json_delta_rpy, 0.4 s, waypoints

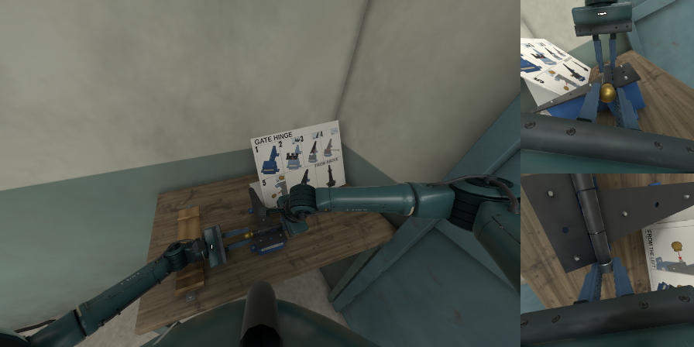R 459 -81 71, 33 8 -94, 89 31 34, 18. L 416 46 68, 33 -95 0, -74 -26 -62, 22. Base. Camera 115 -1 573, 77 0 -64, 0 -100 0

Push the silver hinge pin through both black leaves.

{"right": {"position": {"x": -0.9, "y": 4.7, "z": 0.1}, "rotation": {"roll": 0.6, "pitch": 0.1, "yaw": 0.3}, "grip": 0.00}, "left": {"position": {"x": -0.3, "y": -0.2, "z": -0.2}, "rotation": {"roll": -4.1, "pitch": 12.3, "yaw": -0.6}, "grip": 0.34}, "base": {"forward": 0.0, "left": 0.1, "turn_left": 0.0}}
